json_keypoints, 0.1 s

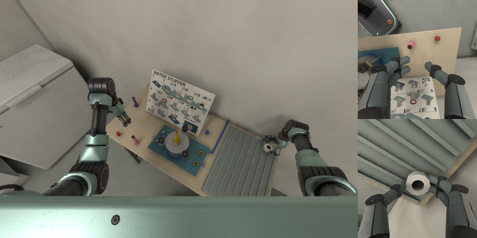R 445 -537 834, 0 0 -100, 100 7 0, 42, tips 0 -30 145, 12 29 147, -12 28 146. L 512 284 1031, 0 0 -100, 63 77 0, 30, tips 0 24 146, 12 -23 147, -12 -22 147. Base. Head 0 57. Camera 124 -1 1654, 54 0 -84, 0 -100 0
{"right": {"points": [444.4, -537.6, 954.5, 414.3, -539.6, 834.4, 475.6, -535.2, 834.6], "thumb": [0.0, -29.8, 144.9], "index": [11.5, 29.1, 146.6], "middle": [-11.5, 28.5, 146.5]}, "left": {"points": [512.5, 283.4, 1151.3, 528.2, 303.0, 1031.4, 496.6, 264.4, 1031.3], "thumb": [0.0, 24.1, 145.8], "index": [11.5, -23.1, 146.8], "middle": [-11.5, -22.5, 146.8]}, "base": [0.0, 0.0, 0.000], "head": [0.001, 1.001]}

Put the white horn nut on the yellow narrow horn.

{"right": {"points": [442.8, -532.9, 970.0, 419.8, -535.3, 849.9, 466.5, -529.9, 850.1], "thumb": [0.0, -14.0, 140.2], "index": [11.5, 15.1, 143.6], "middle": [-11.5, 16.2, 143.5]}, "left": {"points": [512.5, 283.4, 1151.3, 528.3, 303.2, 1031.4, 496.3, 264.2, 1031.3], "thumb": [0.0, 24.3, 145.8], "index": [11.5, -23.1, 146.1], "middle": [-11.5, -23.0, 147.1]}, "base": [-0.1, 0.2, 0.000]}
